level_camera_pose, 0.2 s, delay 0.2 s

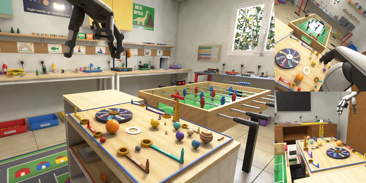R -143 -7 564, 0 100 0, 82 0 57, 136, tips 21 -14 176, 34 146 178, 9 148 178, -14 57 97, -30 55 86. Base. Camera 1101, 1 21 98, 100 -2 0
R464498391500600500582500557136t500500500i500500500m500500500r500500500l500500500 B500500500

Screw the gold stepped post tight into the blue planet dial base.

R480500400500600501586499551100t500521501i500477500m500479500r499501497l501501499
